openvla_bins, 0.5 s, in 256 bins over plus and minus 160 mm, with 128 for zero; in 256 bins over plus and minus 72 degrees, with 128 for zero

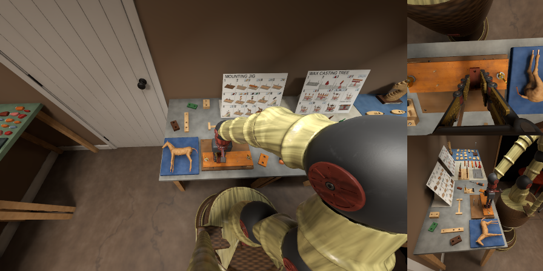R 86 125 778, 0 52 85, -100 3 -2, 25. Base. Head 0 58. Camera 802, 0 -52 -85

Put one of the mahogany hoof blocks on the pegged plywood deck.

128 130 130 128 128 128 77 128 128 128 128 128
